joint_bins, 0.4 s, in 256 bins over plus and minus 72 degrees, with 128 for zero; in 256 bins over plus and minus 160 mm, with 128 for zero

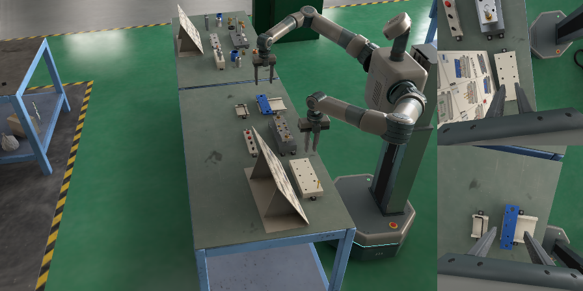R joints 117 49 -119 93 -73 81 -55, 635 -360 163, 0 0 -100, -100 -6 0, 76. L joints 121 55 -114 114 -74 85 -33, 537 318 192, 1 -1 -100, -100 -4 -1, 26. Torso joints 680. Base. Camera 1010 1671 1360, -3 -78 -63, -100 8 -5

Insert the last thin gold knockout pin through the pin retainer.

128 128 128 128 128 128 128 152 122 143 122 129 116 124 116 51 128 128 128 128
